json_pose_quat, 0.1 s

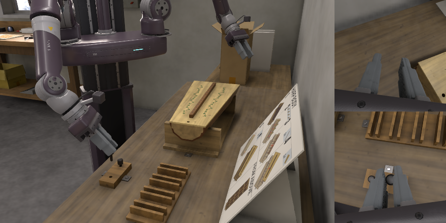R 502 -152 114, 27 54 -80, 89 -45 0, 15. L 196 571 235, 69 10 -72, 15 -99 0, 30. Base. Camera 1192 -296 516, -83 39 -40, 43 90 -2
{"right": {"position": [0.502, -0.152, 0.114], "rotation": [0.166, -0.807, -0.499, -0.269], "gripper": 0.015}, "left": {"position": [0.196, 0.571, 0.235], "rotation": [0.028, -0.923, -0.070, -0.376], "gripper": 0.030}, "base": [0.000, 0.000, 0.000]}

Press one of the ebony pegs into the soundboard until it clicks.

{"right": {"position": [0.501, -0.127, 0.161], "rotation": [0.169, -0.806, -0.501, -0.268], "gripper": 0.000}, "left": {"position": [0.195, 0.571, 0.235]}}
